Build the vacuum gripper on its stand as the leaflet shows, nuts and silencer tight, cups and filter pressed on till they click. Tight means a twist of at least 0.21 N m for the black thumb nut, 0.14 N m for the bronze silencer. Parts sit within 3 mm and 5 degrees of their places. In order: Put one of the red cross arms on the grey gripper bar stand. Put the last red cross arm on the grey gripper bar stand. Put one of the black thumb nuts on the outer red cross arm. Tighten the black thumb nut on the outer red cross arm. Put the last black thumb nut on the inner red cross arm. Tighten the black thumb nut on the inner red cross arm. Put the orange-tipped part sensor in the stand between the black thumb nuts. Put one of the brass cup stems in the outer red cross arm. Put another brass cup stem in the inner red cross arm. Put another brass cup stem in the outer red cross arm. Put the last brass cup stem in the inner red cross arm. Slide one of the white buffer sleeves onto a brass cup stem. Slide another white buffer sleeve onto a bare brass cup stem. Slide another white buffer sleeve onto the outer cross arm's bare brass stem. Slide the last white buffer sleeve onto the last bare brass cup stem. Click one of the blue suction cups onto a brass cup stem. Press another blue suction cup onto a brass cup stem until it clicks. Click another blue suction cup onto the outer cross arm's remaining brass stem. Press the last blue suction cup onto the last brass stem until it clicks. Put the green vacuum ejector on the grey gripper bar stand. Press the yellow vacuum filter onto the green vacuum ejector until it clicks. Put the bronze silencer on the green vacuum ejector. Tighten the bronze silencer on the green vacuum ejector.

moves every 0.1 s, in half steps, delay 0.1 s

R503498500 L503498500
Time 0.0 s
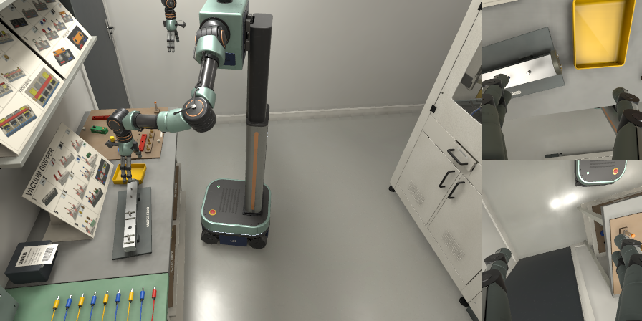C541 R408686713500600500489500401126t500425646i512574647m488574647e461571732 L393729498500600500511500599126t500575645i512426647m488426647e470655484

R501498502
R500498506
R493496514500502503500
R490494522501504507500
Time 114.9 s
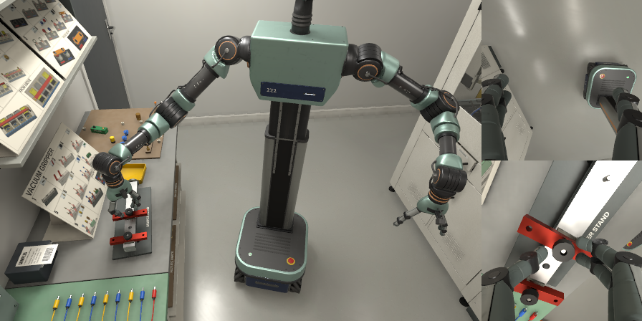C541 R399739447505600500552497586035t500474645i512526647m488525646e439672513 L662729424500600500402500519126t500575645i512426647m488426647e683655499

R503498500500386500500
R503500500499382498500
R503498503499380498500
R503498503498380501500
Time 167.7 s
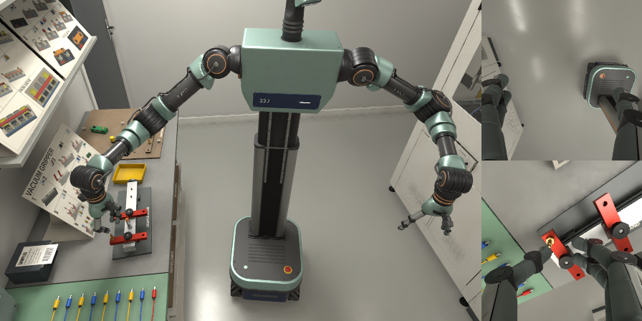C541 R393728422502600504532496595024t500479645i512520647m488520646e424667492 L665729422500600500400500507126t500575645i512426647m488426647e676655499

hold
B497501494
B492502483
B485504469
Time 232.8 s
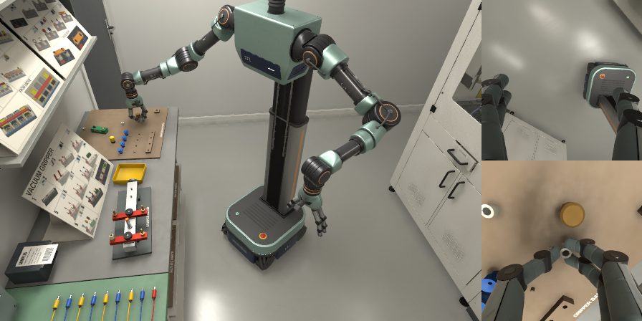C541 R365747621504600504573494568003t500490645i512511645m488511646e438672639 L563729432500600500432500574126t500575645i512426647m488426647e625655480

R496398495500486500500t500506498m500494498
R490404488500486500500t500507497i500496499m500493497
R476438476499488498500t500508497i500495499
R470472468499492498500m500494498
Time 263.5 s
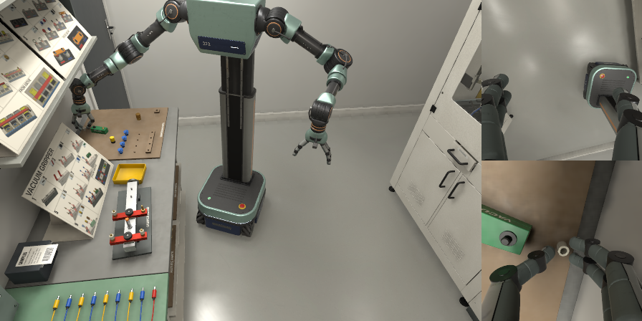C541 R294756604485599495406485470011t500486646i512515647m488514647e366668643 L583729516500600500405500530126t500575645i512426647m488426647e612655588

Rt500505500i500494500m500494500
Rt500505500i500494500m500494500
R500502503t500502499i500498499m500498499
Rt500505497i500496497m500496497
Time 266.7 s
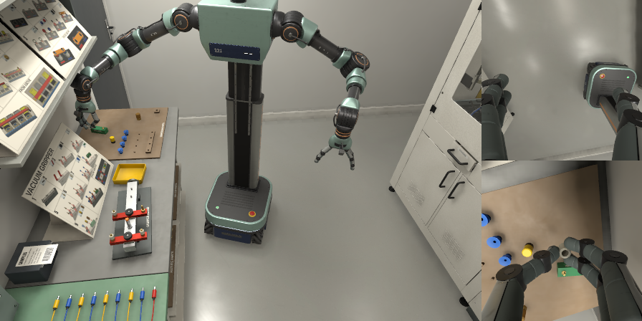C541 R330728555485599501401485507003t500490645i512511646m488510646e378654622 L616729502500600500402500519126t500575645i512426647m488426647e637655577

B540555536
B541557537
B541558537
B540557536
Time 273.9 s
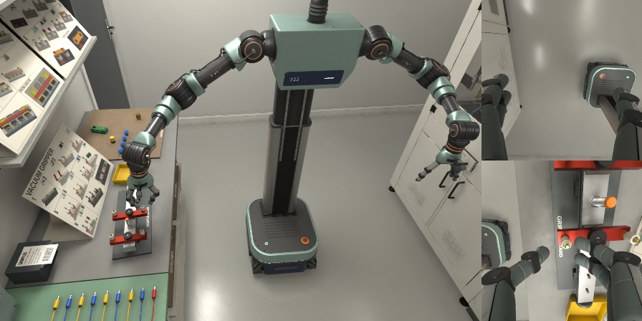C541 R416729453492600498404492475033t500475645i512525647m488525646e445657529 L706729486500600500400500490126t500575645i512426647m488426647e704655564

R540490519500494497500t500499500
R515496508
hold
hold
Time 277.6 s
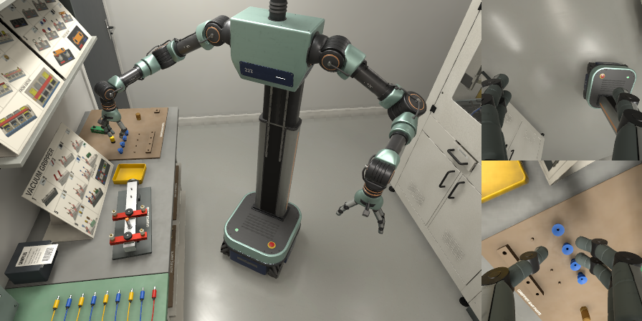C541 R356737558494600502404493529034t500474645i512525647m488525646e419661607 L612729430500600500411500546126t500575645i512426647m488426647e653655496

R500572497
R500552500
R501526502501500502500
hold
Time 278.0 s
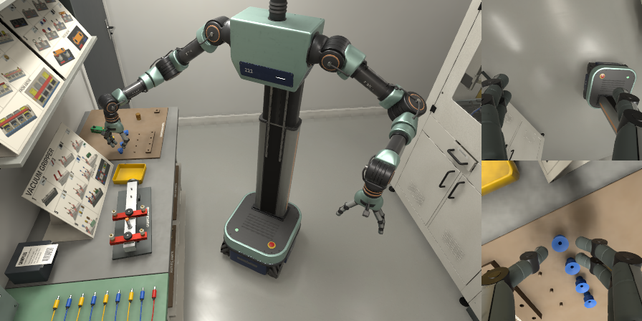C541 R356749557493600502404493529034t500474645i512525647m488525646e422668600 L612729430500600500411500546126t500575645i512426647m488426647e653655496

hold
hold
R503518503
R503536503t500504500i500496500m500496500
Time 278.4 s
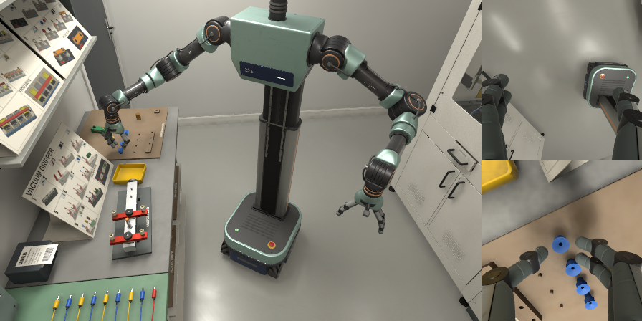C541 R356750557493600502404493528034t500474645i512525647m488525646e423669600 L612729430500600500411500546126t500575645i512426647m488426647e653655496

R503534500i500495500m500495500
R500514500t500504500i500495500
Rt500504500i500495500m500495500
Rt500504500i500495500m500495500
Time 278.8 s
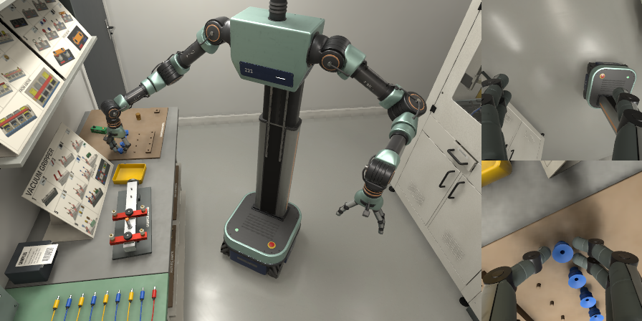C541 R356755557493600502404493529025t500478645i512520647m488520646e424671597 L612729430500600500411500546126t500575645i512426647m488426647e653655496

Rt500504500i500495500m500495500
R501498502t500504500i500495500m500495500
Rt500504500i500495500m500495500
Rt500504500i500495500m500495500
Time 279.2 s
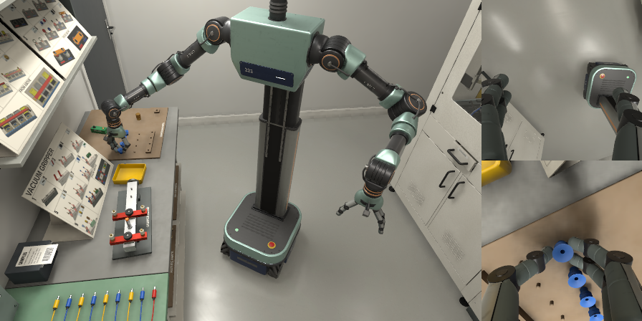C541 R356755557493600502404493529015t500483645i512515647m488514647e424671597 L612729430500600500411500546126t500575645i512426647m488426647e653655496

Rt500499500i500500499m500495500
Rt500502499i500497499m500499499
R501494502t500506498i500495498m500497498
R501474502500506500500t500510497i500493498m500496498
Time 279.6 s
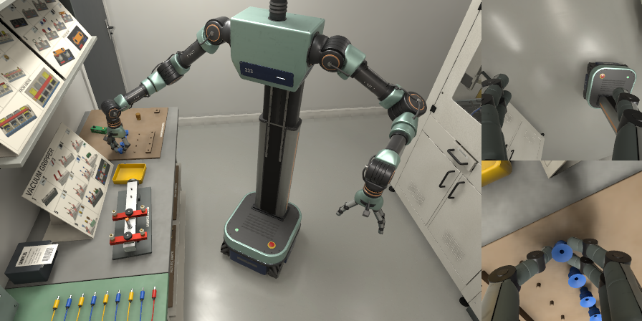C541 R357754557493600502405493529013t500483645i512514647m488513646e424671597 L612729430500600500411500546126t500575645i512426647m488426647e653655496

R500448503500514500500t500508497i500495498m500497498
R500422503500524500500i500494498m500496499
R498402501500534500500
R492396497500538500500i500493498
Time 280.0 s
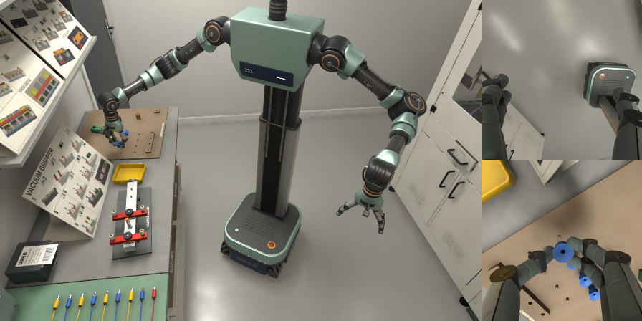C541 R356737557493600504412492547012t500484645i512515647m488513646e420664605 L612729430500600500411500546126t500575645i512426647m488426647e653655496

R481410490499538498500t500508497i500492497m500495498
R463440482499532498500m500494498
R455474478500524500500t500509497i500491497
R473494484500514500500
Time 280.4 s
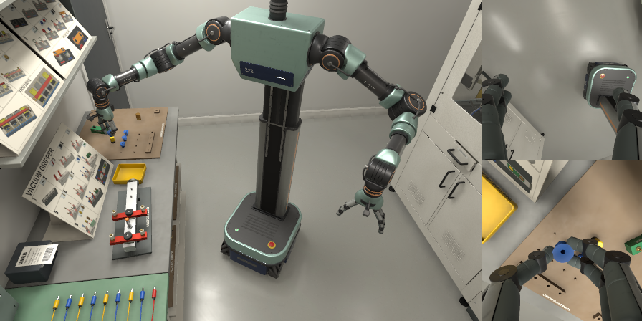C541 R348726552495600504424493565012t500484645i512514647m488512646e416661598 L612729430500600500411500546126t500575645i512426647m488426647e653655497

hold
hold
hold
hold
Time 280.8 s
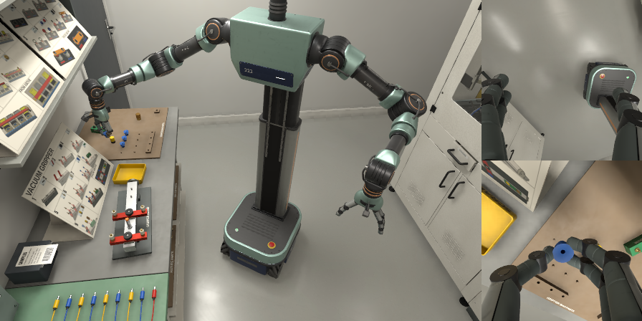C541 R348726553494600504425493566012t500484645i512514647m488512646e416661597 L612729430500600500411500546126t500575645i512426647m488426647e653655496

hold
R500500497
hold
hold
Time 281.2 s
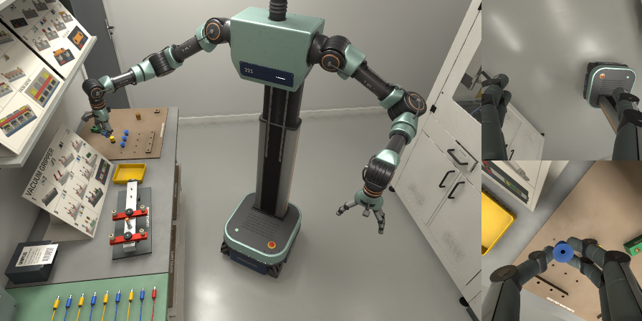C541 R348727552495600505425493566012t500484645i512514647m488512646e416661596 L612729430500600500411500546126t500575645i512426647m488426647e653655496

hold
hold
B503501507
B507502520
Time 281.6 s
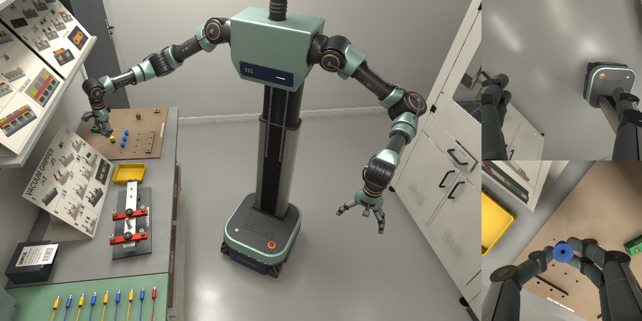C541 R348726551494600504425493565012t500484645i512514647m488512646e416661595 L613729431500600500411500545126t500575645i512426647m488426647e653655497

B513504534
B518506546
B522508557
B524509566
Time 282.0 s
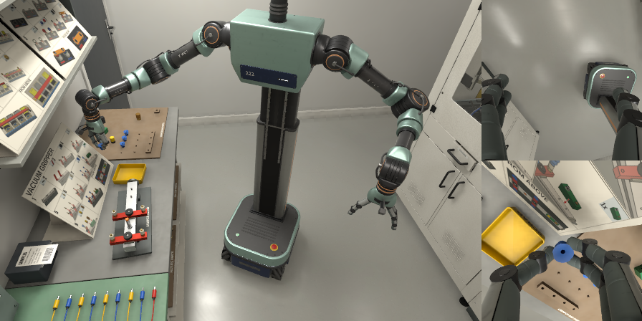C541 R351727518494600503417493555012t500484645i512514647m488512646e413661570 L630729433500600500406500533126t500575645i512426647m488426647e661655504

B526509571
B527509574
B528510577
B527510574
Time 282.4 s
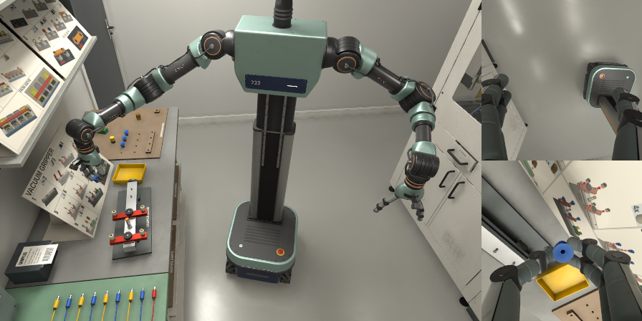C541 R367727465493600502407493535012t500484645i512514647m488512646e415661530 L656729443500600500401500512126t500575645i512426647m488426647e672655519

B525509566
B522507559
B517505547
B513504535
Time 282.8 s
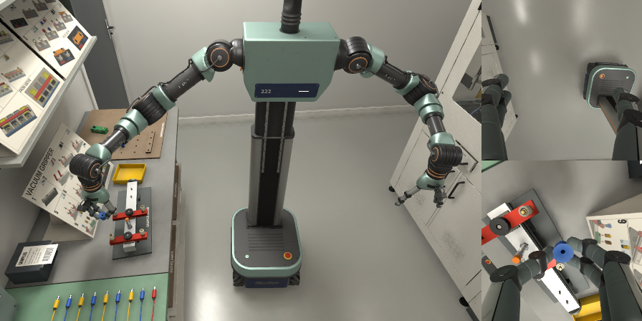C541 R388726425493600501402493518012t500484645i512514647m488512646e423661498 L677730454500600500400500494126t500575645i512426647m488426647e678654533

B508503522
hold
hold
hold
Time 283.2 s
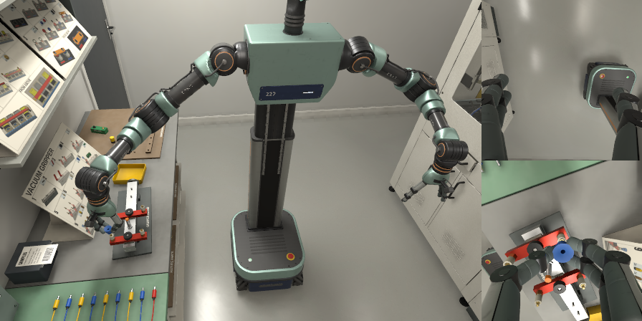C541 R393726418493600501401493515012t500484645i512514647m488512646e426661491 L681729458500600500400500491126t500575645i512426647m488426647e679654536

R498500501
hold
hold
hold
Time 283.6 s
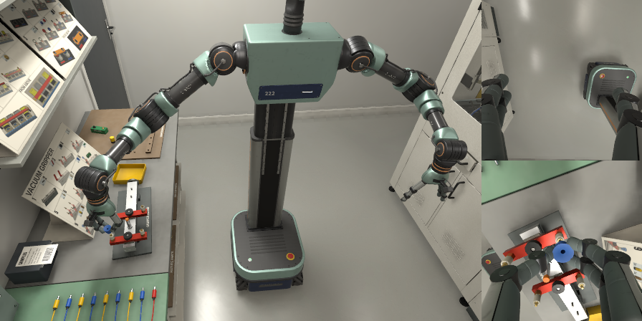C541 R392727418493600501401493515012t500484645i512514647m488512646e426661491 L680729458500600500400500491126t500575645i512426647m488426647e679655536

hold
hold
hold
R501508504
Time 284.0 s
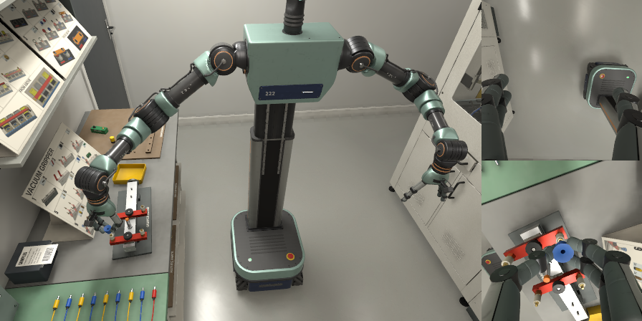C541 R392727418493600501401493515012t500484645i512514647m488512646e426661491 L680729458500600500400500491126t500575645i512426647m488426647e679655536

R502516506497500500500
R502512506
hold
hold
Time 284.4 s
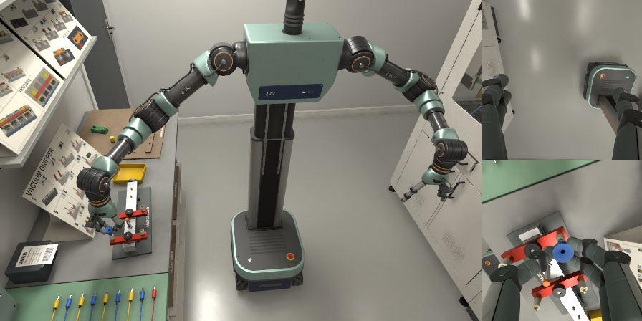C541 R393729418493600500401493515012t500484645i512514647m488512646e426662492 L680729458500600500400500491126t500575645i512426647m488426647e679655536

hold
R501500502
R500502500
R500502500
R501502502
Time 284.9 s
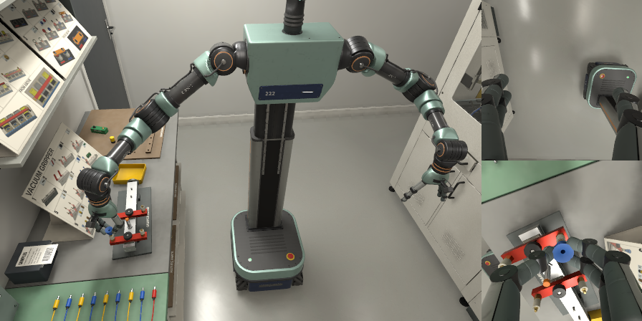C541 R393729418493600500401493515012t500484645i512514647m488512646e426662492 L680729458500600500400500491126t500575645i512426647m488426647e679655536

R501504504
R500504503
R500504503
R501504502
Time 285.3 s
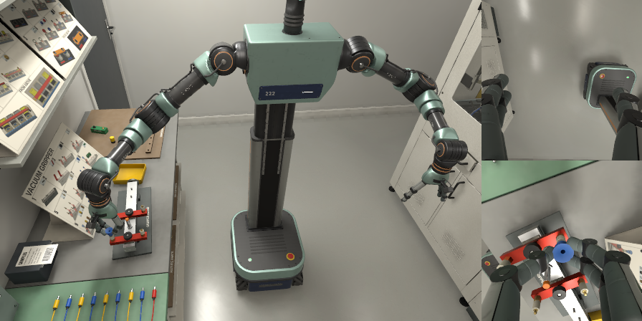C541 R393730418493600500401493515012t500484645i512514647m488512646e426663492 L680729458500600500400500491126t500575645i512426647m488426647e679655536

R500504503
R500504503
R500504503
R500506503
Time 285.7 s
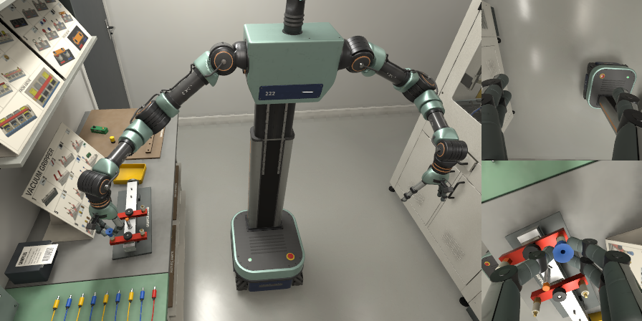C541 R393731418493600500401493515012t500484645i512514647m488512646e427663491 L680729458500600500400500491126t500575645i512426647m488426647e679655536

hold
hold
R498500501
hold
hold
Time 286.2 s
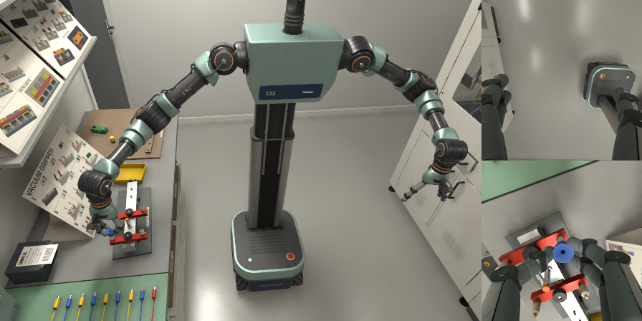C541 R393731418493600500401493515012t500484645i512514647m488512646e427663491 L680729458500600500400500491126t500575645i512426647m488426647e679655536

hold
R500498503
hold
hold
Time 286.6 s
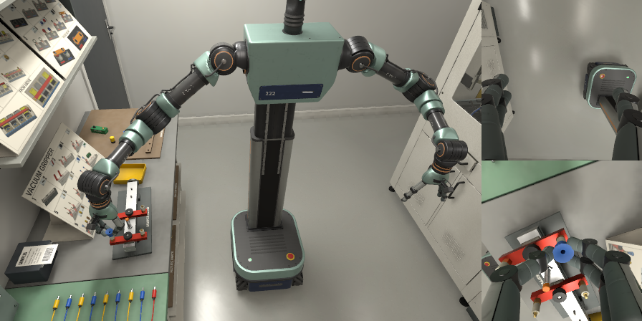C541 R393731418493600500401493515012t500484645i512514647m488512646e427663491 L680729458500600500400500491126t500575645i512426647m488426647e679655536

hold
Rt500508497m500496499
Rt500504499i500496499m500498500
Rt500499500i500501500m500501500
Rt500498500i500502500m500501500
Rt500497500i500503500m500503500
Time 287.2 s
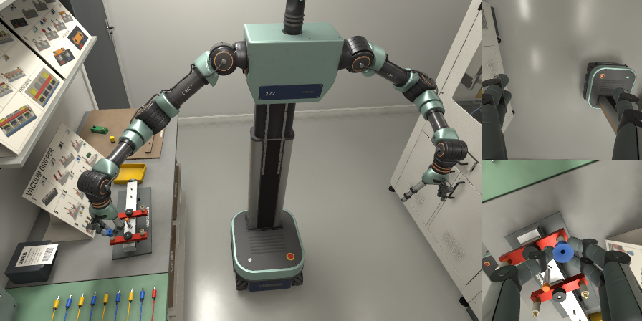C541 R393731418493600500401493515014t500483645i512516647m488513646e427663491 L680729458500600500400500491126t500575645i512426647m488426647e679655536

Rt500496500i500504500m500504500
Rt500492500i500508500m500511500
Rt500494500m500509500
hold
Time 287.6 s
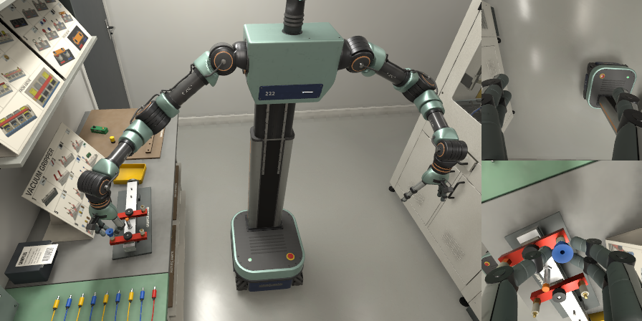C541 R392732418493600500401493515030t500476645i512523647m488522647e427663491 L680729458500600500400500491126t500575645i512426647m488426647e679655536

hold
hold
R500488503500498500500t500499500i500501500m500502500
R501474502500494500500
R512468511502478499500t500499500
